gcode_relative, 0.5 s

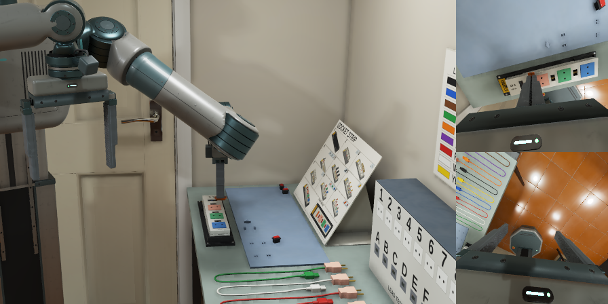R 625 -14 435, 0 0 -100, 0 -100 0, 128. L 59 601 79, 1 0 -100, 88 -48 1, 3. Base. Camera 1716 -318 803, -83 47 -30, 49 87 1

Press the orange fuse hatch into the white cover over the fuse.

T2 G91 G1 X-25.9 Y-2.0 Z-7.3 A0.2 B0.2 C3.2 S0.0
